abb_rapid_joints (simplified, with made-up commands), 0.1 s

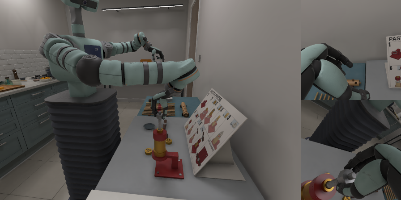R joints 61 50 -50 59 160 -142 -64, 475 -302 261, 0 0 -100, -79 61 0, 24, tips 13 20 104, 18 56 106, 3 56 105. L joints 65 80 -45 136 89 -95 142, 438 201 441, 24 -43 -87, -87 -50 0, 34, tips 13 -7 105, 13 -71 105, 5 -36 62. Torso joints 370. Base. Camera 509 -828 499, -12 94 -32, 99 13 -2
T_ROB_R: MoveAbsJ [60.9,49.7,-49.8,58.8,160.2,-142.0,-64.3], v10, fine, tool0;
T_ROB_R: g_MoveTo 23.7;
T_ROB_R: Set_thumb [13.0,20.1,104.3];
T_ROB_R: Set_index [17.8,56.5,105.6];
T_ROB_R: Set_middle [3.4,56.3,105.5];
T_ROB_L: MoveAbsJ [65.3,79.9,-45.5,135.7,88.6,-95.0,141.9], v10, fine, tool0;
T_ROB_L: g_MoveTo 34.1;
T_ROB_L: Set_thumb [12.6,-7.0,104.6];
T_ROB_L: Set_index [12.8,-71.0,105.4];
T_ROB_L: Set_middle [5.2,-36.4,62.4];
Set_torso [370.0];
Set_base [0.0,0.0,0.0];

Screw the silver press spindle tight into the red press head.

T_ROB_R: MoveAbsJ [58.4,51.4,-46.8,61.3,156.3,-134.7,-61.1], v150, fine, tool0;
T_ROB_R: g_MoveTo 8.1;
T_ROB_R: Set_thumb [13.0,20.0,104.2];
T_ROB_R: Set_index [17.7,52.0,105.4];
T_ROB_R: Set_middle [3.4,53.4,105.0];
T_ROB_L: MoveAbsJ [65.4,79.9,-45.5,135.6,88.7,-95.1,142.0], v10, fine, tool0;
T_ROB_L: Set_thumb [12.7,-7.1,104.6];
T_ROB_L: Set_index [12.8,-71.2,105.4];
T_ROB_L: Set_middle [5.2,-36.2,61.8];
Set_base [0.0,-0.1,0.0];
